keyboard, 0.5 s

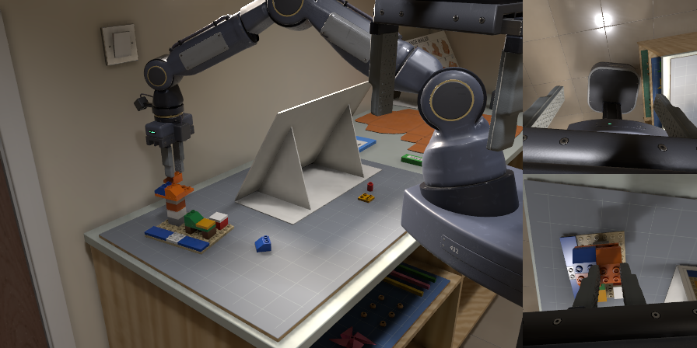R -212 432 1051, 0 100 0, 51 0 86, 24. L 144 123 404, 0 100 0, -56 0 83, 110. Base. Camera 577, -1 39 92, 100 3 0

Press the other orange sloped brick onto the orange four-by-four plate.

R> a1 f10 s2 x24
